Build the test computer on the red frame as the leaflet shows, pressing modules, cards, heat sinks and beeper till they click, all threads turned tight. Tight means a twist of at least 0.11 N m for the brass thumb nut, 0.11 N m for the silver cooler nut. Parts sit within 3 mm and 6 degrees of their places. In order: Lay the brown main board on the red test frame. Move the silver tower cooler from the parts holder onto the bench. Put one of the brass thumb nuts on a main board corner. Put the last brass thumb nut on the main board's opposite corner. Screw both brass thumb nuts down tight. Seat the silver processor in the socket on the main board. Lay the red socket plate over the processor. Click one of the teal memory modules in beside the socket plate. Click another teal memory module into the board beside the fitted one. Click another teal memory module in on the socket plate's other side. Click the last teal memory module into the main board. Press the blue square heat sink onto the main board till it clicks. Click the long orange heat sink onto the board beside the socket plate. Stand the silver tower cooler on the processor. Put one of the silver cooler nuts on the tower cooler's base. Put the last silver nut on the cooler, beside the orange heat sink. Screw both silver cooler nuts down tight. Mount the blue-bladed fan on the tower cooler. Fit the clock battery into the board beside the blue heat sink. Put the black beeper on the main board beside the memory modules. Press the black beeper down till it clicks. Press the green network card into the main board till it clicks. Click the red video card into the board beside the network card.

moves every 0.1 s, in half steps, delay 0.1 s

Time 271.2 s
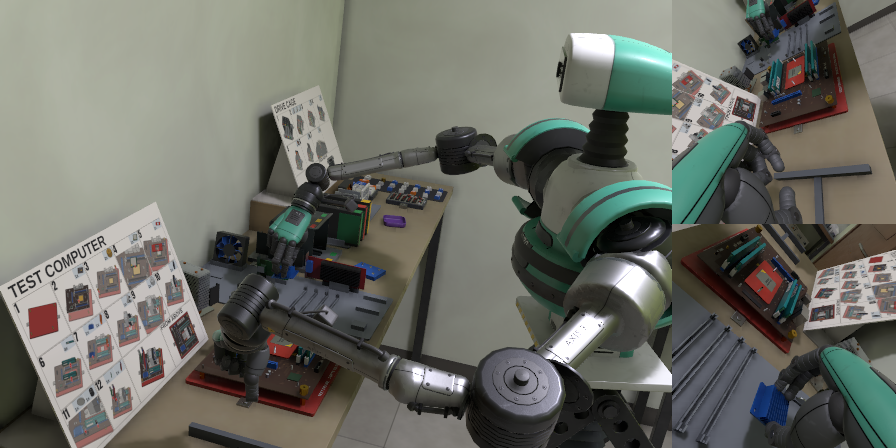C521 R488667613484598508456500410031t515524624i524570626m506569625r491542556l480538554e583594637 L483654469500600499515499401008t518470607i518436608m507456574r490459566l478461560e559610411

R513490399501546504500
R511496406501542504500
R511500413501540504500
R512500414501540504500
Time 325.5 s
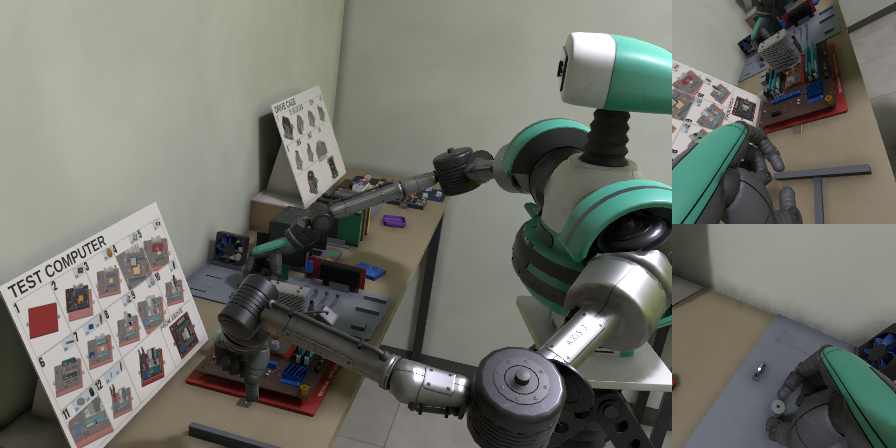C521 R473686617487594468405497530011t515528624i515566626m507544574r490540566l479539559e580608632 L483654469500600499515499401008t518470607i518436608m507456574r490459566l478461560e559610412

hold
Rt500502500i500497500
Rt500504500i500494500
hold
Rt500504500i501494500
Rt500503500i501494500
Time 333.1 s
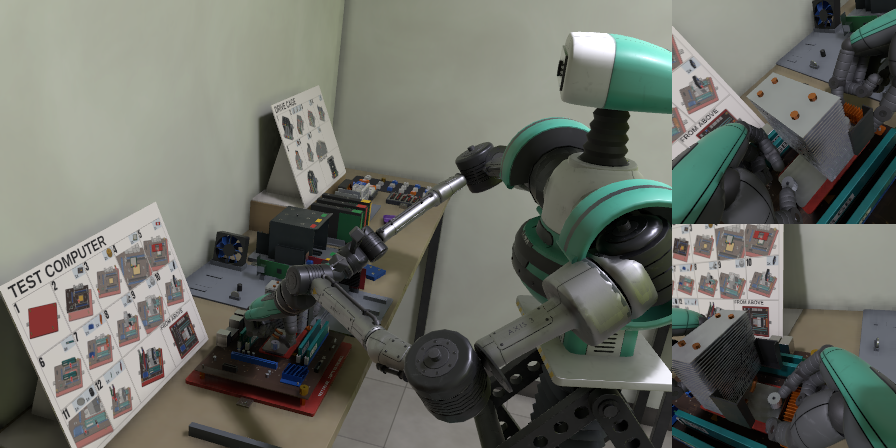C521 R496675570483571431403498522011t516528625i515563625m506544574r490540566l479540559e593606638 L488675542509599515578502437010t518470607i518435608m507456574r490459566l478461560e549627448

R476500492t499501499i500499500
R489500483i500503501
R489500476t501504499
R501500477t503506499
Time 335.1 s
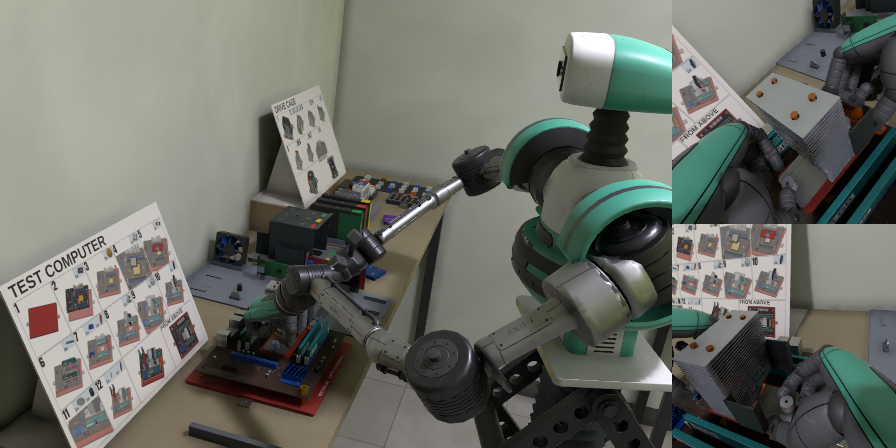C521 R498675566483571432403498522011t515531623i515569626m506544574r490540566l479540559e594607637 L488675541509599515578502437010t518470607i518435608m507456574r490459566l478461560e549627448

R511500524i500495499
R499500523i500493498
R470500516i500491498
R460500505i500493498
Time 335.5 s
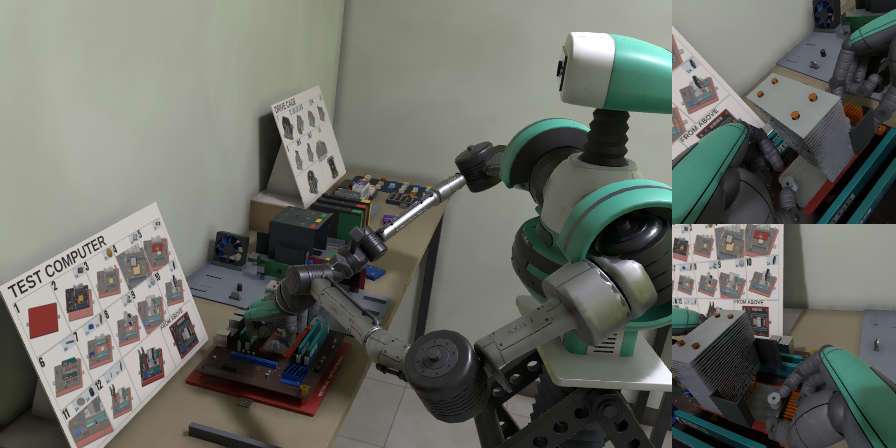C521 R496676570483571432403498522010t516529625i515564625m506544574r490540566l479540559e593605638 L488675542509599515578502437010t518470607i518435608m507456574r490459566l478461560e549627448

R476500492t499500500i500499500
R490500482i500502501
R489498476
R501498477t502506499
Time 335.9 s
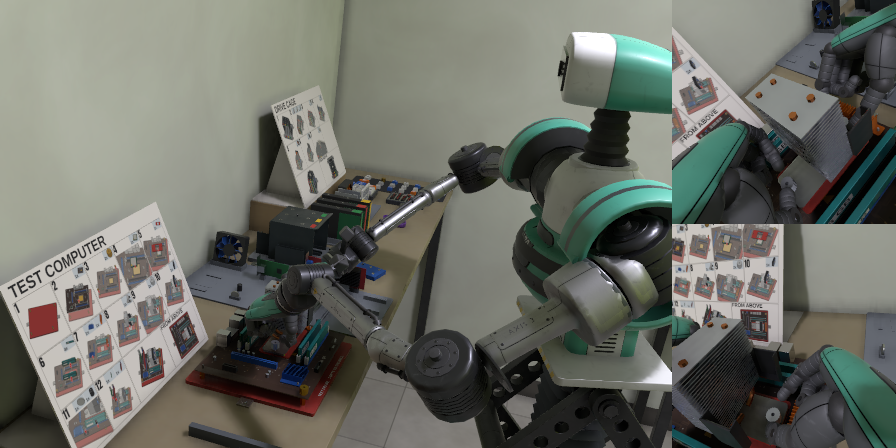C521 R493676568483571432402498522016t513523625i515564626m506544574r490540566l479540559e589607636 L488675542509599515578502437010t518470607i518435608m507456574r490459566l478461560e549627448

R529498482t502508499
R540498492t502507499
R524500508t500501500
R511500517t500499500
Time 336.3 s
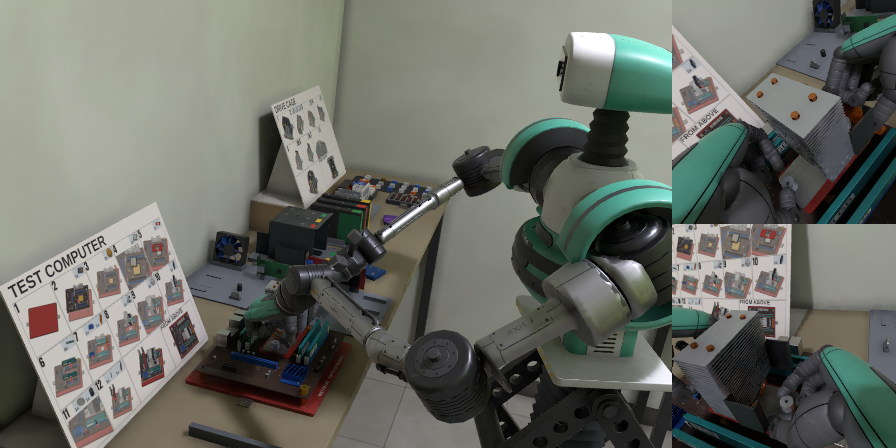C521 R498675566483571432403498522011t515531624i515569627m506544574r490540566l479540559e594608637 L488675541509599515578502437010t518470607i518435608m507456574r490459566l478461560e549627448

R511500524t500498500i500495499
R497500524i500493498
R471500518t500499500i500491498
R461498507i500493498
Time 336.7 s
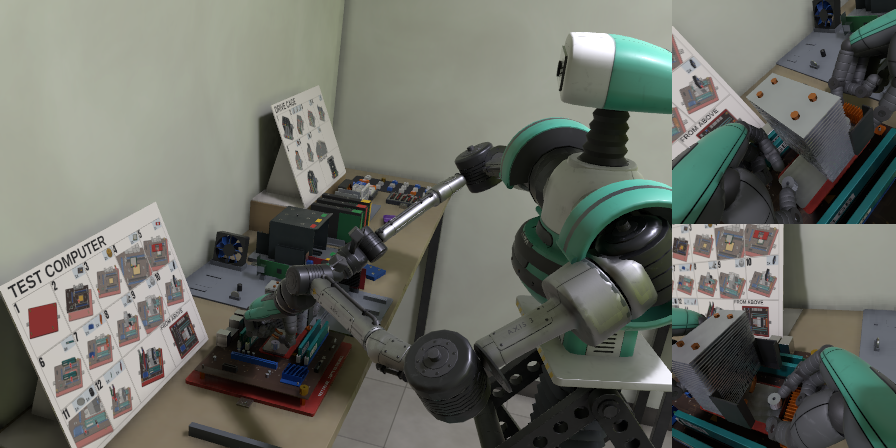C521 R496676570483571432403498522010t516529624i515564625m506544574r490540566l479540559e593605638 L488675542509599515578502437010t518470607i518435608m507456574r490459566l478461560e549627448

R476500492t499500500i500499500
R489500481t499501500i500502501
R490500475
R501498477t502506499
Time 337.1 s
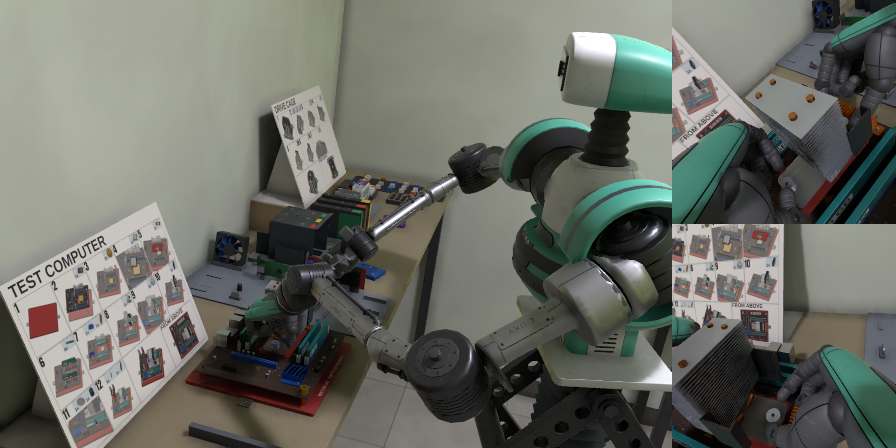C521 R493676567483571432403498522016t513523625i515564626m506544574r490540566l479540559e590607636 L488675542509599515578502437010t518470607i518435608m507456574r490459566l478461560e549627448

R529498482t503508499
R540498492t502507499
R526500509t501501500
R507500514t500499500
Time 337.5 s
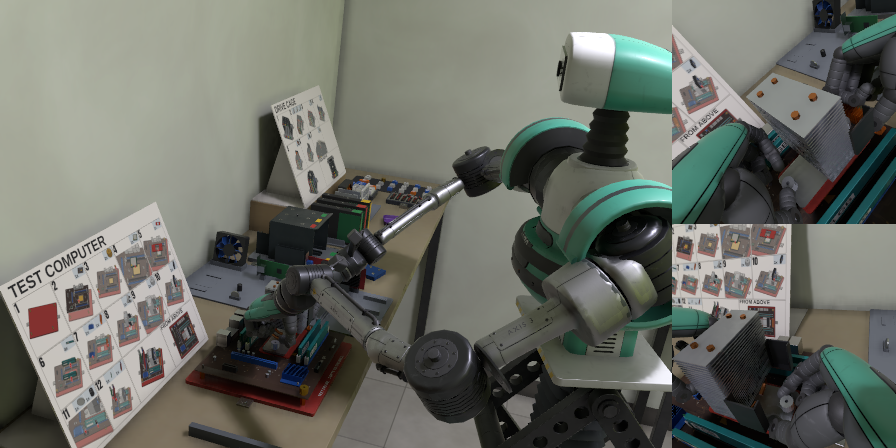C521 R498676566483571432403498522011t515531624i515569627m506544574r490540566l479540559e594608637 L488675541509599515578502437010t518470607i518435608m507456574r490459566l478461560e549627448

Rt500498500i500495498
Ri500494498
Ri500493498
Ri500492498
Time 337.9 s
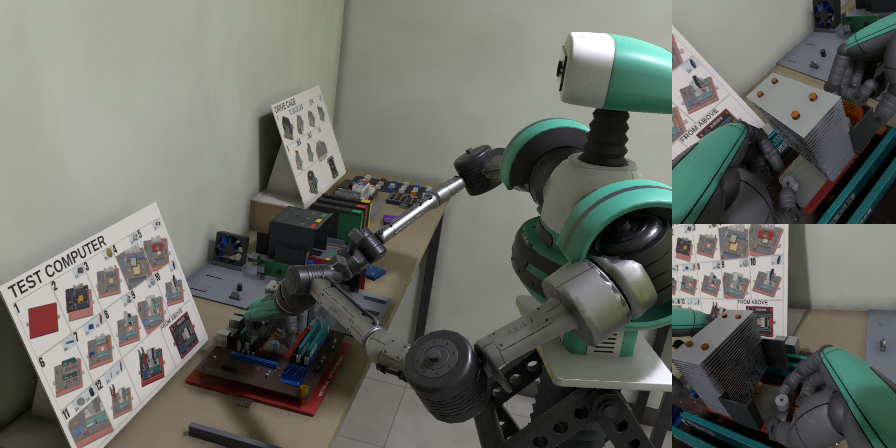C521 R498676567483571432403498522013t515529624i515569626m506544574r490540566l479540559e594607638 L488675541509599515578502437010t518470607i518435608m507456574r490459566l478461560e549627448

hold
Ri500491498
Ri501490498 L503498501
hold
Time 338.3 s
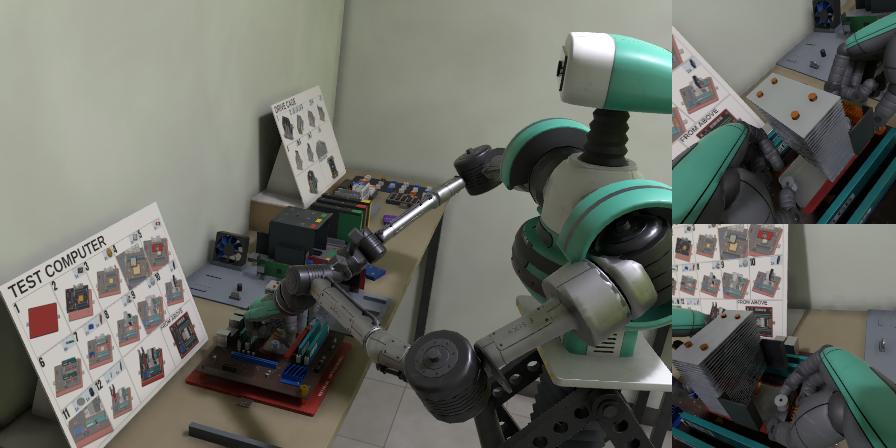C521 R498676568483571432403498522012t515529624i514568626m506544574r490540566l479540559e594607638 L488675542509599515578502437010t518470607i518435608m507456574r490459566l478461560e549627448

Ri501489498
hold
Ri501488497
R506500501
R513500508i502487497
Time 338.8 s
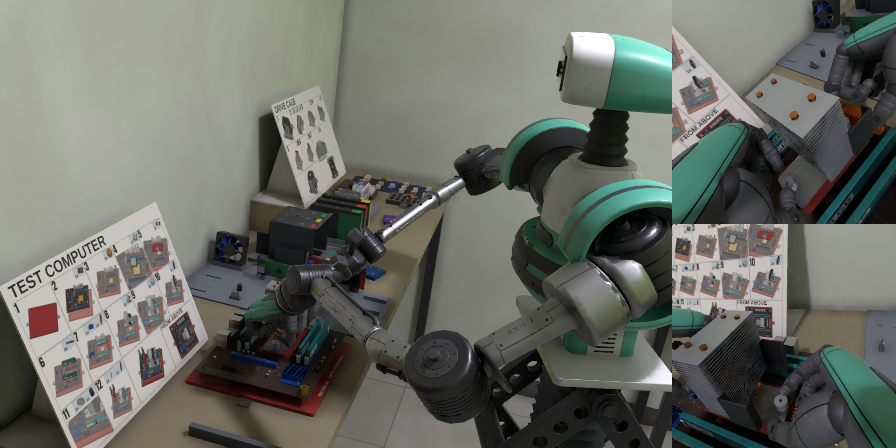C521 R498676568483571432403498522012t515529624i515568626m506544574r490540566l479540559e594607638 L488675542509599515578502437010t518470607i518435608m507456574r490459566l478461560e549627448

R513500515
R489500515i502486497
R462500509
R467500498t498501500
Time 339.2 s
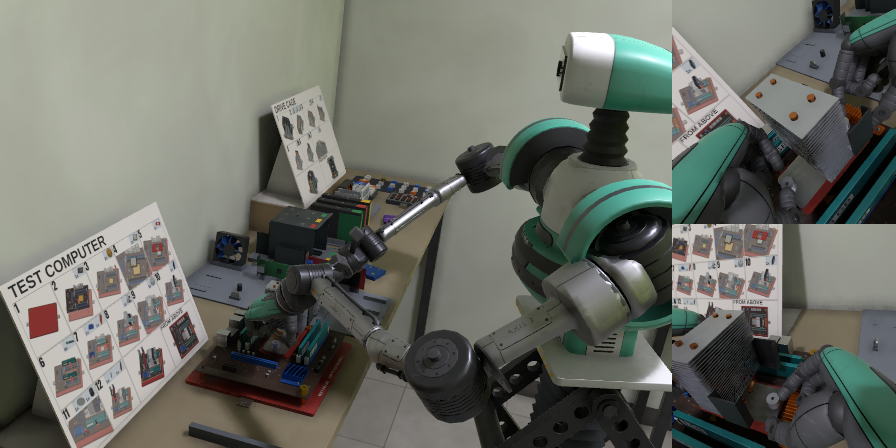C521 R495676571483571432403498522006t516528624i516556623m506544574r490540566l479540559e592606637 L488675542509599515578503437010t518470607i518435608m507456574r490459566l478461560e549627448

R485500486i499505501
R491498480i499509502
R491498477i498509502
R514498481t502507499i499506501
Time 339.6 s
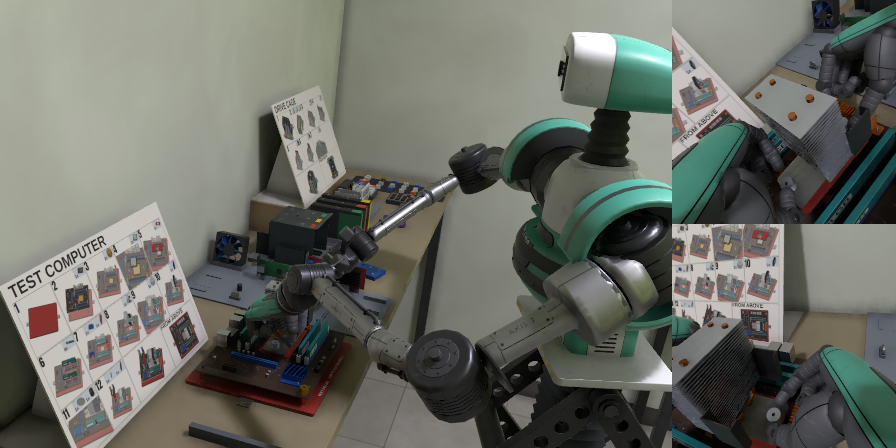C521 R493676567483571432403498522014t513523625i516562625m506544574r490540566l479540559e590607636 L488675542509599515578502437010t518470607i518435608m507456574r490459566l478461560e549627448

R539498486t502508499
R533500499
R516500513t501500500
R510500522t500498500
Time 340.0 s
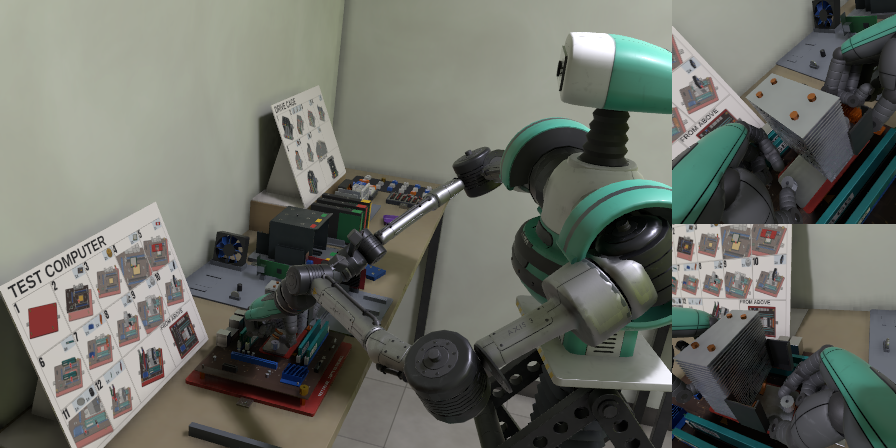C521 R498676566483571432403498522010t515531624i515569626m506544574r490540566l479540559e594608637 L488675541509599515578502437010t518470607i518435608m507456574r490459566l478461560e549627448

R510502525i500494499
R485500520i500492499
R460498513i501492499
R464498500t499501500i500496500
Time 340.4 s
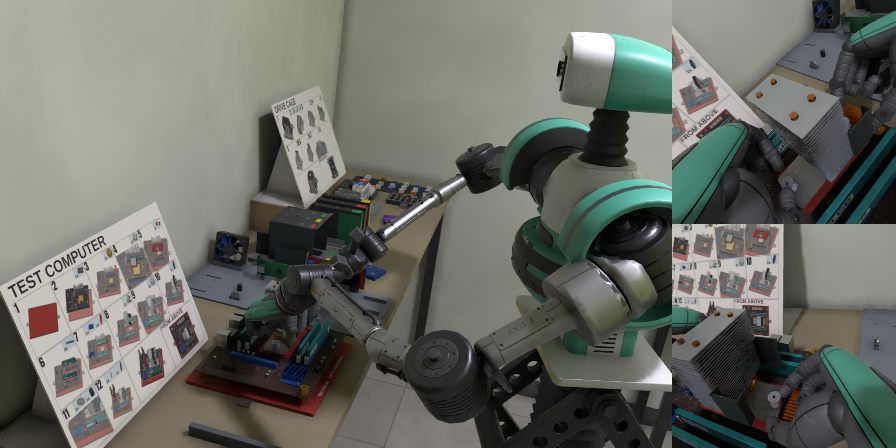C521 R496676570483571432403498522011t516528624i515565625m506544574r490540566l479540559e592606637 L488675542509599515578502437010t518470607i518435608m507456574r490459566l478461560e549627448

R485500486i500501500e484504494
R491500480t500503500e486508493
R491498477t502505500
R514498478t503507499
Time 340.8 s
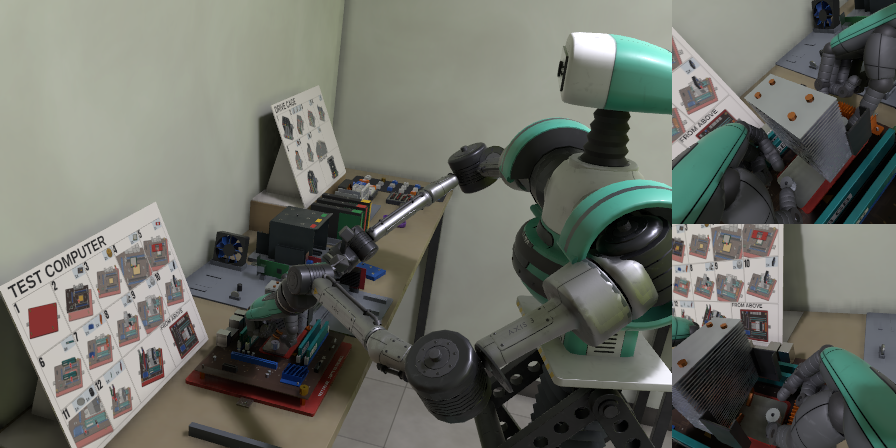C521 R493676568483571432403498522016t513523625i515564625m506544574r490540566l479540559e589607636 L488675542509599515578502437010t518470607i518435608m507456574r490459566l478461560e549627448

R539500486t503509498
R534500501t501504499
R517498515t500499500
R512500521
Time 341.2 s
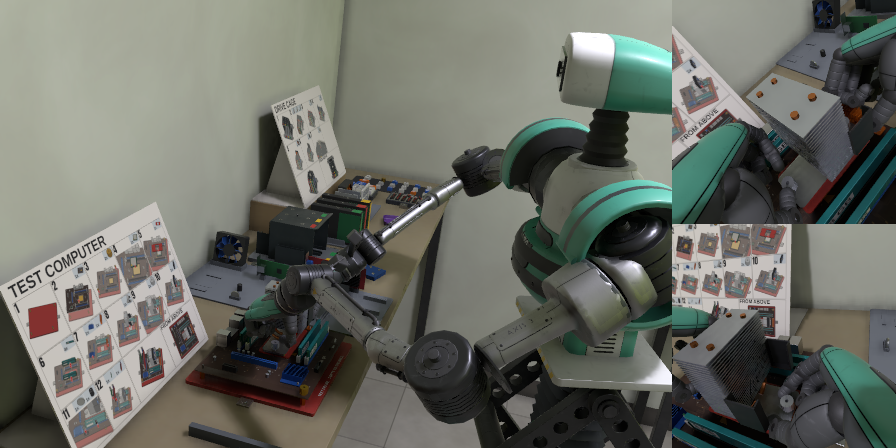C521 R498676567483571432403498522011t516531624i515570626m506544574r490540566l479540559e594607637 L488675541509599515578502437010t518470607i518435608m507456574r490459566l478461560e549627448

R509500523i500494499
R485500520i500492498
R460500513i501491498
R466500499i500497499
